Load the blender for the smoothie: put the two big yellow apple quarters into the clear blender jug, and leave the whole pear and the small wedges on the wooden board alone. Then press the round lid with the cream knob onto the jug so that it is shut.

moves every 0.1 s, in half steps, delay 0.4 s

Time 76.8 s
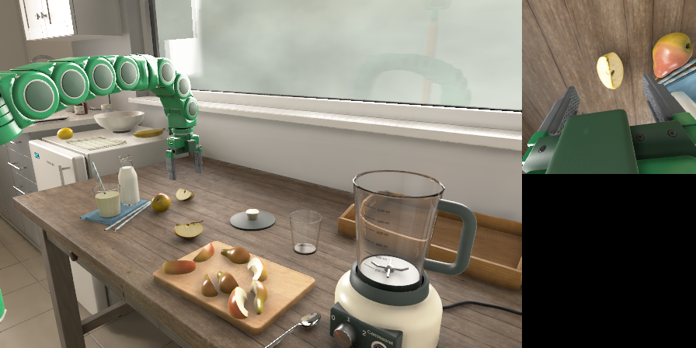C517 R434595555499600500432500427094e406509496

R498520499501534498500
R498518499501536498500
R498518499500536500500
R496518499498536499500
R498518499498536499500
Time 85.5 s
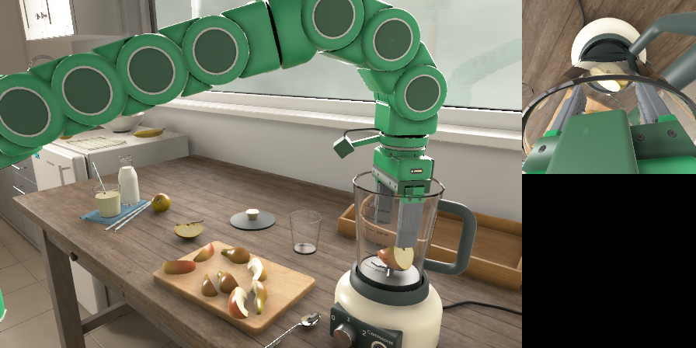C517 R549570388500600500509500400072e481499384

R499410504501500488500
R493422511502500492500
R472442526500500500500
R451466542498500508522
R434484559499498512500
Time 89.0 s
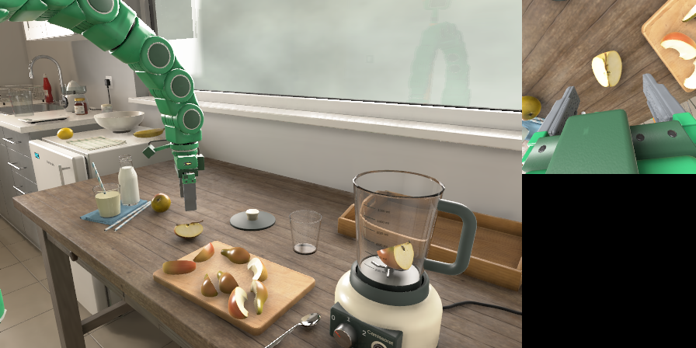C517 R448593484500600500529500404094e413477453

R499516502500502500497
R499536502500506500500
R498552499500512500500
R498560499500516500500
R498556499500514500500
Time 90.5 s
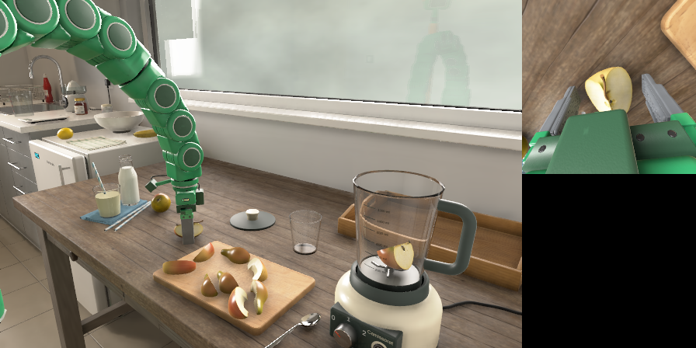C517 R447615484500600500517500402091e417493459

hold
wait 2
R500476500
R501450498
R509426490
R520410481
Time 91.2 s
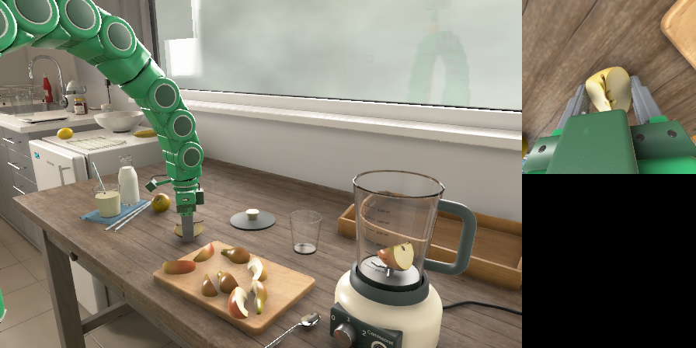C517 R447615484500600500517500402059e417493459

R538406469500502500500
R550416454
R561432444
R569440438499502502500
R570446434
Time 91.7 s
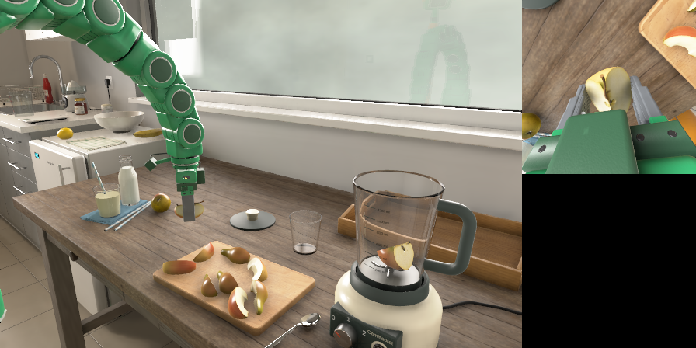C517 R450597481501600500517500401059e415481454

R572450433498502499500
R573452431
R574452433
R572452433501502498500
R571452432
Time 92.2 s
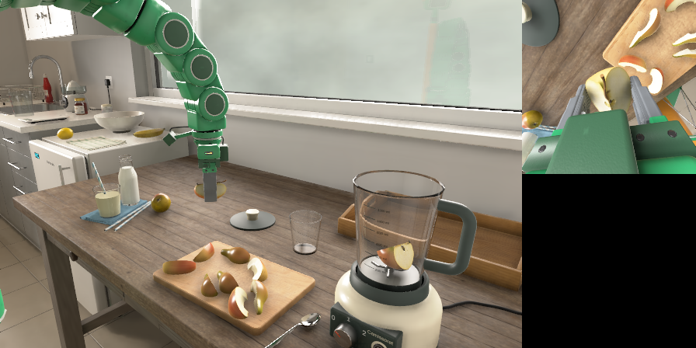C517 R468580465499600501515501401059e423470438

R572452435500502500500
R572452435498502499500
R572452433
R572452433500502500500
R573456431500502500500
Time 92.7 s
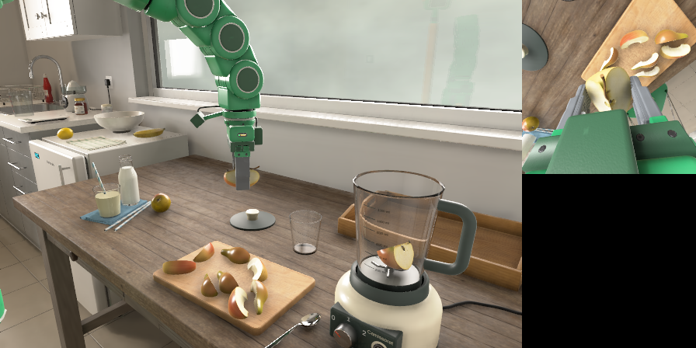C517 R488566446500600501514501401059e435464421

R574456433
R575462431499502498500
R575464431
R578468428501502498500
R575478430
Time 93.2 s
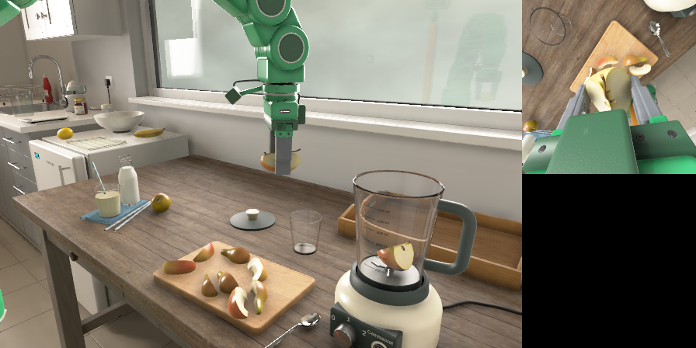C517 R508553427499600500512500401059e446462406

R574482433501502498500
R571490439499502496500
R571492437501502490500
R576500436501500482500
R570500442501500480500
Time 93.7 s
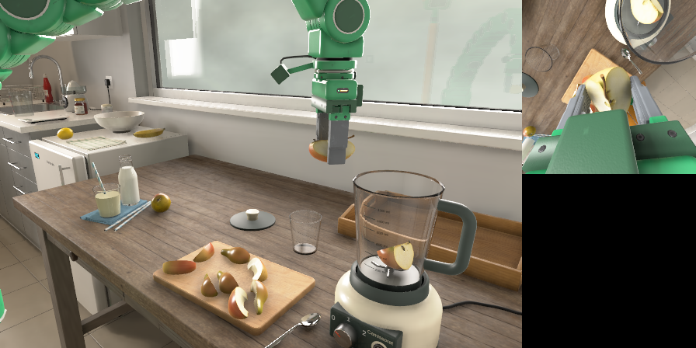C517 R528543407500600501510501401059e461468394

R553504459502500486500
R532502476501500490500
R513500491
hold
hold
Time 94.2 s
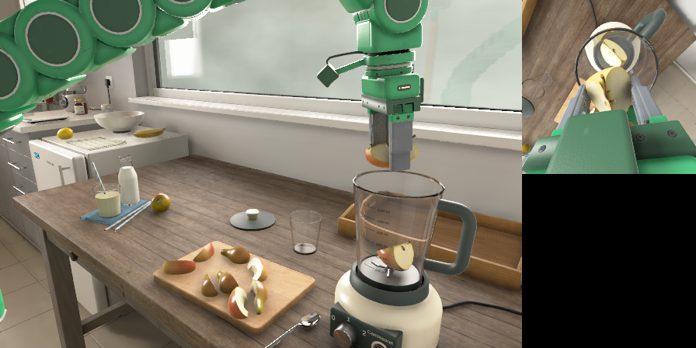C517 R547541389511599501509500400059e472479383

R499502502
R499520502499500504500
R498542501500500508500
R498566499499500512500
R498578499498500514500
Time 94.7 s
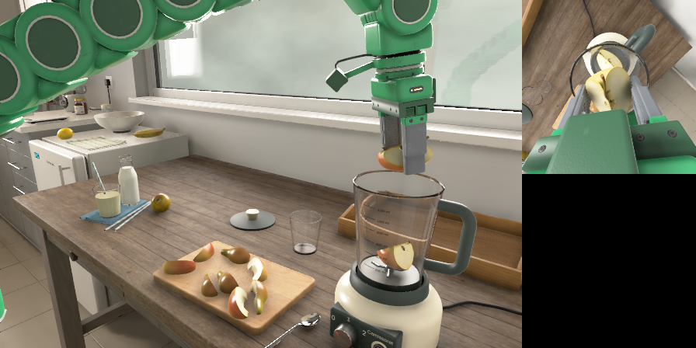C517 R550542387515599501509500400059e473480381

R496578501498500514500
R496568501499500512500
R498552499
R498540499501500504512
R498522499
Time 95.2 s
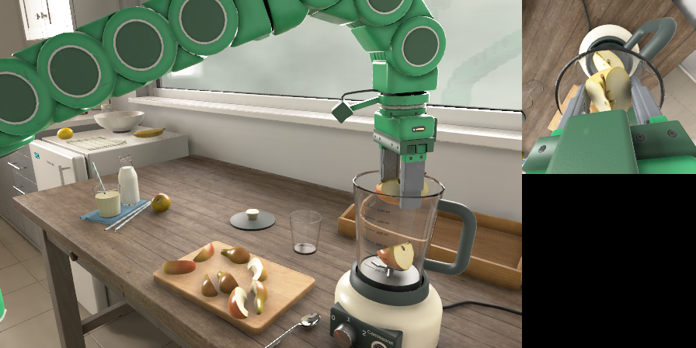C517 R550557387505600500509500400059e478490382

hold
hold
hold
hold
hold
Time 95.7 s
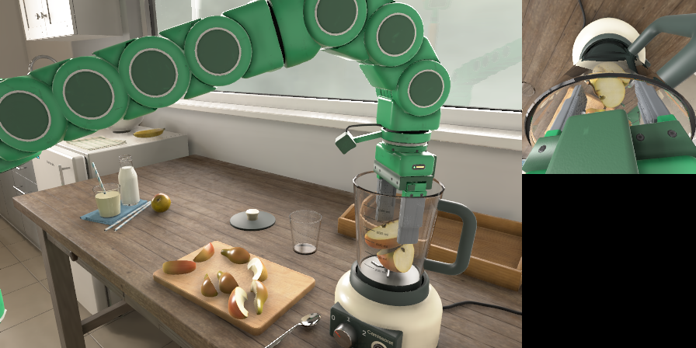C517 R549568387500600500509501400071e482499382

hold
R500478500499500498500
R500450500499500496500
R502424501501500490500
R503410503502500486500
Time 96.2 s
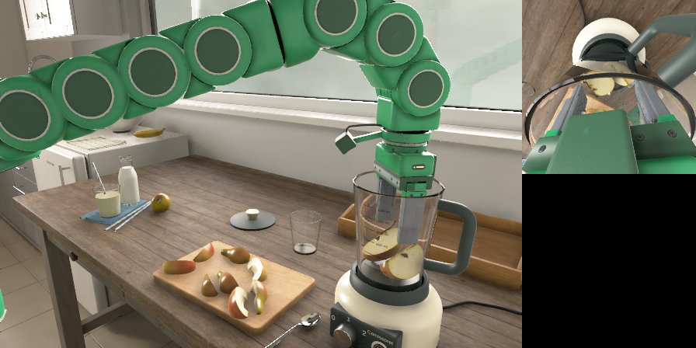C517 R549568387500600500509500400071e482499382

R500412508501500488500
R493430519502500492500
R477456546501498498500
R464474571499494504500
R455490587499492510500
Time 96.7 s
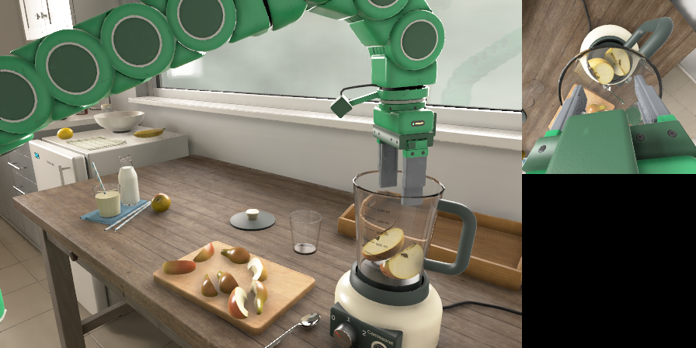C517 R550550388508600501509500400071e478489382

R449502594499490512500
R449512596497488512500
R451518594497486510500
R453526597500484506500
R454528591501484502500
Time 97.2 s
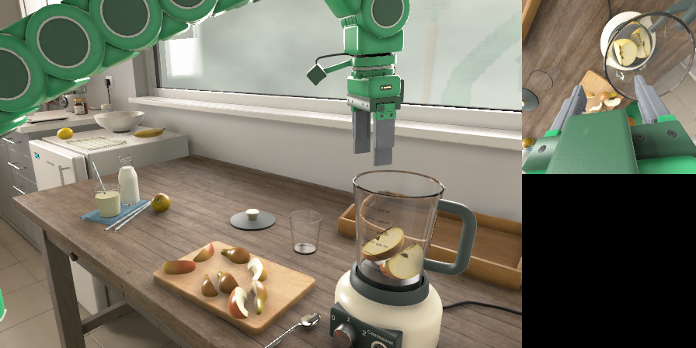C517 R541543405506600501514500401071e471480390

R454530593500484500500
R454534593500484500500
R455534589502484501500
R454538591502482501500
R455540589500482500500
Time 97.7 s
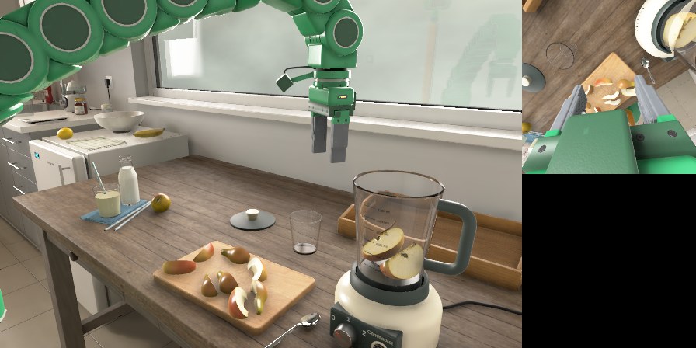C517 R528549431500600500528500404071e465478407

R455538589500482500500
R455538589502482501500
R457538590502484501500
R457538590500484500500
R457540588501484498500
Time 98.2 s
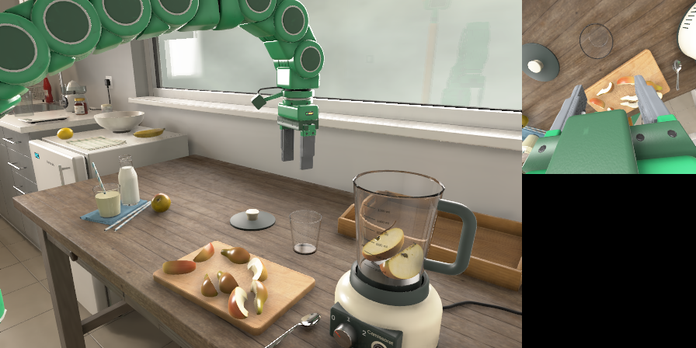C517 R515560457500600500543500410071e458479423

R457542590503484497500
R457546588505484495500
R460552584508486494500
R463560583508488492500
R466568570508490492500
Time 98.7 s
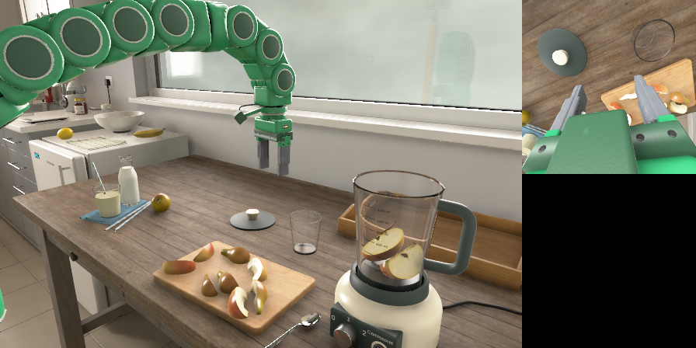C517 R503571482501600500557499418071e452487440

R471572560508490492500
R481562540507494491500
R492544523506498493500
R497524510
hold
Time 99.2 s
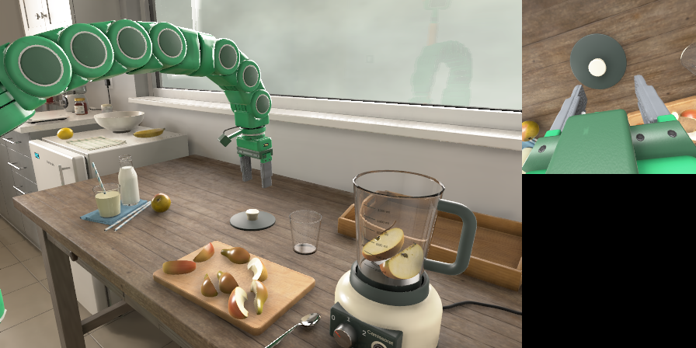C517 R493588505506600506567500426071e444496454

hold
hold
hold
hold
R499514498
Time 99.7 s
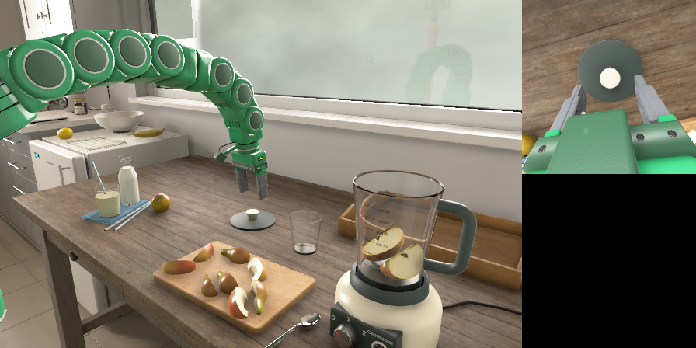C517 R491596509510599509568500427071e442502458

R499532498500498500487
R498546499
R498552499
R500546500
R500540500
R499532502
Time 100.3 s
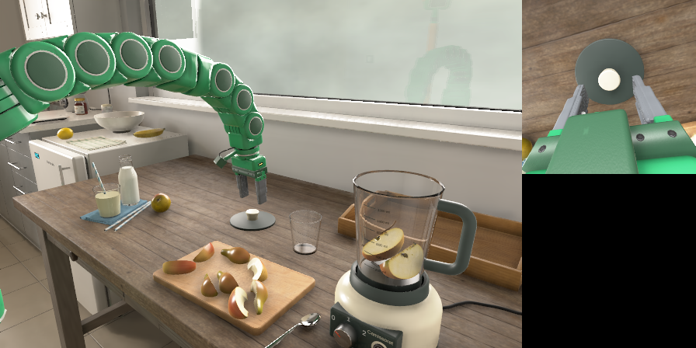C517 R491601509509599509569500428059e442504458

R499526502
R502514501
hold
R500498500500500500462
hold
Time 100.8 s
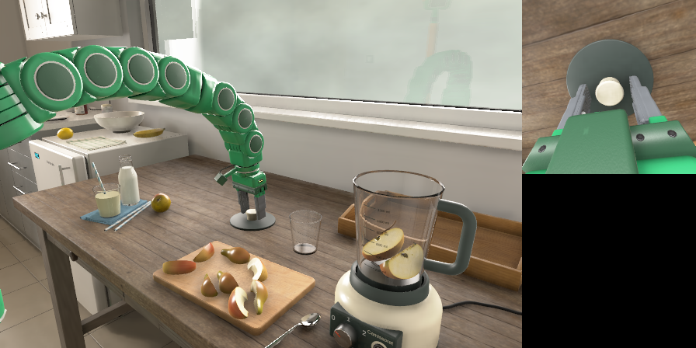C517 R491612509509599509569500428058e444512460

hold
hold
hold
hold
R500478500
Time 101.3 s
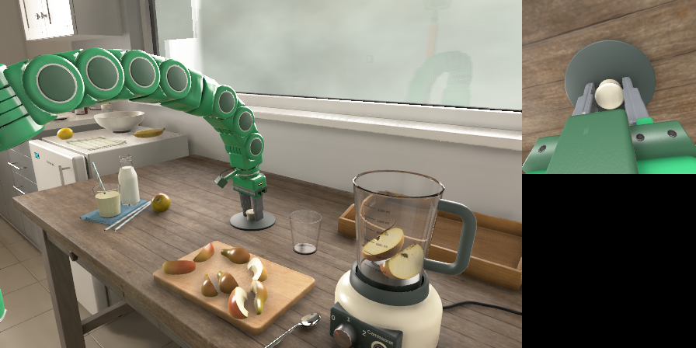C517 R491614509509599509569500428038e444513460

R502452499
R505426491500504500500
R507410481500506500500
R515406467500508500500
R526410451499510502500
R532420438499512502500
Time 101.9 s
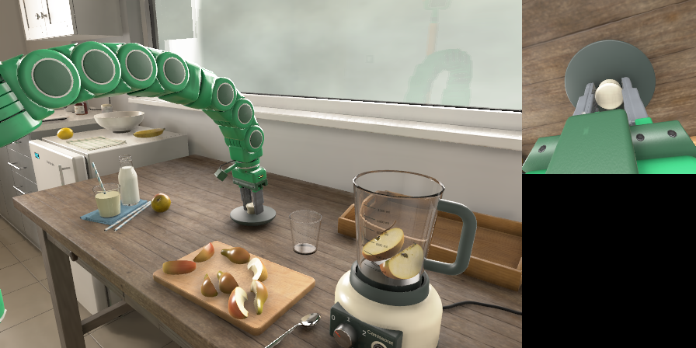C517 R491607509510599510569500427037e443510459

R537428427498514501500
R539438419498516501500
R539444417499516502500
R542444416500518500500
R542444416498518499500
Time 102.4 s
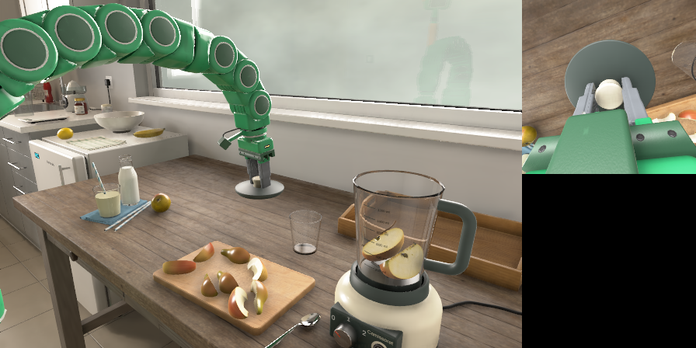C517 R497583496511599509562501421037e442491450

R542446416498518501500
R542446414499518502500
R540448414500518500500
R542446416500518500500
R542448416499518502500
